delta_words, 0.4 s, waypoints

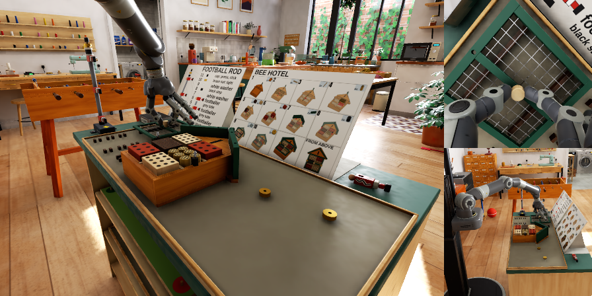R -227 244 928, 8 98 16, 98 -5 -18, 16, tips 0 -21 175, 30 116 164, 0 18 177, -30 117 164. Camera 309, 0 36 93, 100 0 0

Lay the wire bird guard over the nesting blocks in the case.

R up 18 near 1 close 15t500509496i500487508m500485494r500489507
